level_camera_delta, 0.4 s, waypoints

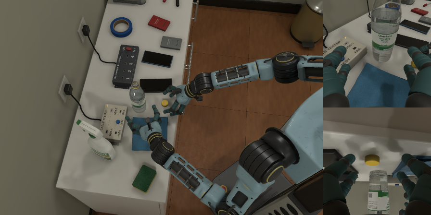R 8 1283 629, -63 78 0, 1 1 -100, 77, tips 18 -44 132, 19 49 130, -19 45 131, -19 -45 131. L -103 1220 538, -39 39 84, 91 0 42, 102, tips 18 59 131, 19 -59 131, -19 -59 131, -19 59 131. Camera 1314, -2 90 43, 100 2 0

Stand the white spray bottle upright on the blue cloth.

R525445500500500500498t500499499i500498500m500501500r500500500 L479493384497467498501t500500500i500500500m500500500r500500500
